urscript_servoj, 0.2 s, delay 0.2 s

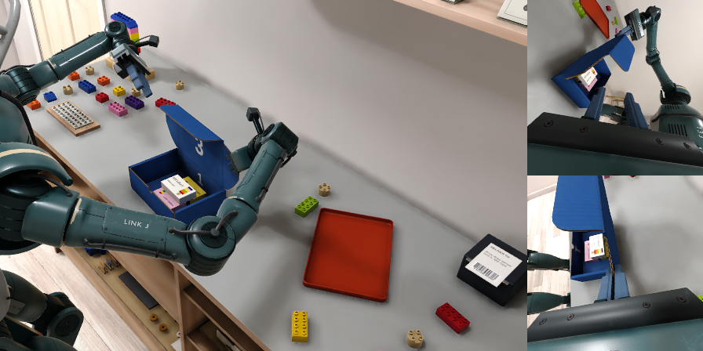R joints 66 39 -58 73 107 -79 -62, 555 -148 173, -1 71 -71, 100 -1 -2, 2. L joints 55 36 -29 64 118 -102 -20, 520 198 240, -19 -91 -36, -61 -17 77, 34. Torso joints 396. Base. Camera -103 -972 954, 53 59 -61, 76 -65 3
servoj([1.1469, 0.6869, -1.0056, 1.2826, 1.8752, -1.3781, -1.0893]) # right
rq_move(250) # right
servoj([0.9586, 0.6297, -0.5078, 1.1221, 2.0597, -1.7719, -0.3461]) # left
rq_move(176) # left
set_torso([0.396])
set_base([0.000, 0.000, 0.0000])

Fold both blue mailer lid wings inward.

servoj([1.1459, 0.6848, -1.0068, 1.2774, 1.8752, -1.3801, -1.0922]) # right
rq_move(254) # right
servoj([1.0441, 0.6373, -0.5470, 1.1321, 1.8835, -1.8197, -0.7326]) # left
set_base([0.000, 0.000, -0.0001])
